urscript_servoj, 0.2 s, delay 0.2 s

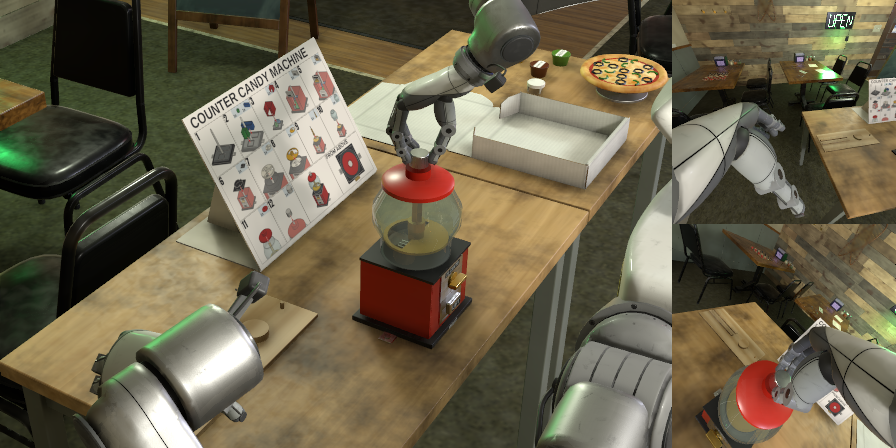R joints 108 89 -99 118 -89 48 -144, 542 -241 302, 2 5 -100, 94 33 4, 21, tips 16 32 134, 25 69 135, 6 68 135, -12 63 131. L joints -3 78 43 104 -78 85 -148, 443 449 392, 8 -54 -84, -99 -14 0, 104, tips 9 10 133, 25 -112 135, 6 -113 135, -11 -113 131. Torso joints 656. Base. Camera -109 1046 1092, 45 -71 -54, -85 -53 0
servoj([1.8866, 1.5592, -1.7229, 2.0596, -1.5559, 0.8292, -2.5135]) # right
rq_move(204) # right
set_thumb([0.016, 0.032, 0.134]) # right
set_index([0.025, 0.069, 0.135]) # right
set_middle([0.006, 0.068, 0.135]) # right
set_ring([-0.012, 0.063, 0.131]) # right
servoj([-0.0468, 1.3626, 0.7484, 1.8218, -1.3651, 1.4915, -2.5851]) # left
rq_move(0) # left
set_thumb([0.009, 0.010, 0.133]) # left
set_index([0.025, -0.112, 0.135]) # left
set_middle([0.006, -0.113, 0.135]) # left
set_ring([-0.011, -0.113, 0.131]) # left
set_torso([0.656])
set_base([0.000, 0.000, 0.0000])

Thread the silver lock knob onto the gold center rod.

servoj([2.0109, 1.4176, -1.7557, 2.1389, -1.8111, 1.1814, -1.7104]) # right
rq_move(240) # right
set_thumb([0.014, 0.049, 0.129]) # right
set_index([0.023, 0.056, 0.132]) # right
set_middle([0.006, 0.063, 0.133]) # right
set_ring([-0.012, 0.064, 0.131]) # right
servoj([-0.0446, 1.3654, 0.7465, 1.8195, -1.3639, 1.4912, -2.5848]) # left
set_torso([0.655])
set_base([0.000, 0.000, -0.0001])
